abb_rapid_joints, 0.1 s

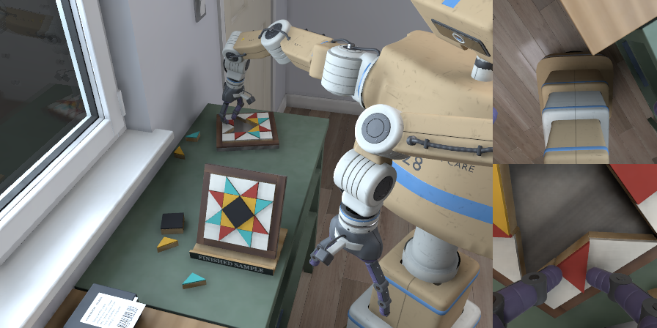R joints 101 113 -137 36 -50 23 21, -87 -821 870, 2 -21 -98, 100 9 0, 19, tips 0 -19 146, 0 17 146. L joints 122 -13 -107 81 -70 34 -84, 347 -11 1073, 0 0 -100, 0 -100 0, 126, tips 0 75 146, 0 -74 147. Torso joints 558. Base. Camera 821 261 1730, -54 -59 -60, -73 69 -3
T_ROB_R: MoveAbsJ [101.3,113.4,-136.8,35.5,-50.0,22.7,20.7], vmax, fine, tool0;
T_ROB_R: g_MoveTo 19.1;
T_ROB_R: Set_thumb [0.0,-18.7,145.6];
T_ROB_R: Set_index [0.0,17.0,146.0];
T_ROB_L: MoveAbsJ [121.8,-13.0,-107.3,81.3,-69.9,33.7,-84.4], vmax, fine, tool0;
T_ROB_L: g_MoveTo 126.1;
T_ROB_L: Set_thumb [0.0,74.6,146.0];
T_ROB_L: Set_index [0.0,-74.0,146.6];
Set_torso [557.7];
Set_base [0.0,0.0,0.0];

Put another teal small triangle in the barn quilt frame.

T_ROB_R: MoveAbsJ [101.2,113.5,-136.6,35.6,-50.1,22.6,20.6], vmax, fine, tool0;
T_ROB_R: g_MoveTo 24.8;
T_ROB_R: Set_thumb [0.0,-20.9,146.0];
T_ROB_R: Set_index [0.0,20.3,146.3];
T_ROB_L: MoveAbsJ [121.8,-12.9,-107.2,81.4,-69.9,33.6,-84.4], vmax, fine, tool0;
Set_base [0.2,0.1,0.0];
